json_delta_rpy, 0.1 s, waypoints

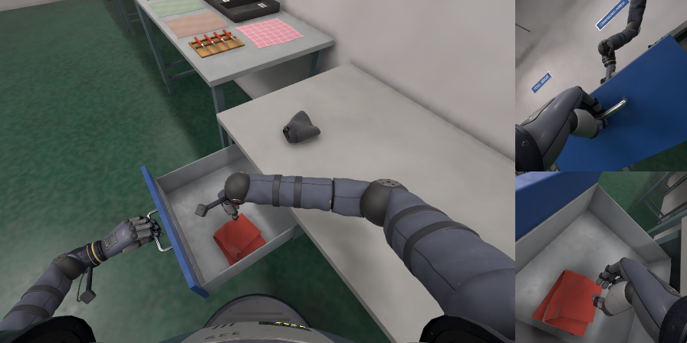R 436 81 699, -24 -15 -96, 80 53 -28, 18, tips 16 32 123, 21 65 124, 4 65 124, -13 68 122, -28 69 109. L 368 306 706, 41 -64 -64, -35 54 -76, 0, tips 14 -41 123, 21 -52 124, 4 -52 125, -13 -55 121, -28 -56 109. Base. Head 0 54. Camera 125 1 1371, 59 0 -81, 0 -100 0

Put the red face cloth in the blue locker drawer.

{"right": {"position": {"x": -2.3, "y": -1.7, "z": -1.2}, "rotation": {"roll": -0.2, "pitch": 0.4, "yaw": 0.0}, "grip": 0.26, "thumb": {"thumb_x": -0.4, "thumb_y": -5.3, "thumb_z": 1.4}, "index": {"index_x": 0.0, "index_y": 2.2, "index_z": 1.0}, "middle": {"middle_x": 0.0, "middle_y": 2.0, "middle_z": 0.3}, "ring": {"ring_x": 0.0, "ring_y": -0.1, "ring_z": 0.0}, "little": {"little_x": 0.2, "little_y": 0.5, "little_z": -0.1}}, "left": {"position": {"x": -3.3, "y": 4.2, "z": 3.8}, "rotation": {"roll": -0.9, "pitch": 0.4, "yaw": -0.1}, "thumb": {"thumb_x": 7.3, "thumb_y": -37.0, "thumb_z": -21.0}, "index": {"index_x": -1.4, "index_y": 16.8, "index_z": -8.1}, "middle": {"middle_x": 0.0, "middle_y": 1.2, "middle_z": -1.0}, "ring": {"ring_x": 1.2, "ring_y": 3.2, "ring_z": -1.2}, "little": {"little_x": 2.6, "little_y": 6.5, "little_z": -2.0}}, "head": {"pan": 0.0, "tilt": -0.1}}
